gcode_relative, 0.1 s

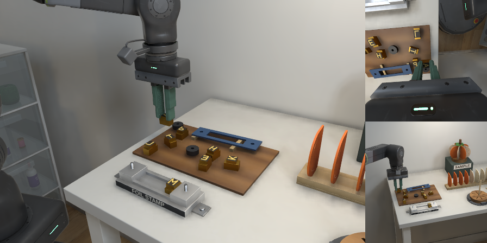R 461 155 861, 0 0 -100, -95 32 0, 17. Camera 688 -443 1144, -27 86 -43, 96 28 -4

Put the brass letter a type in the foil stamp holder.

G91 G1 X6.4 Y-18.4 Z1.9 A0.0 B0.0 C-8.7 S0.0
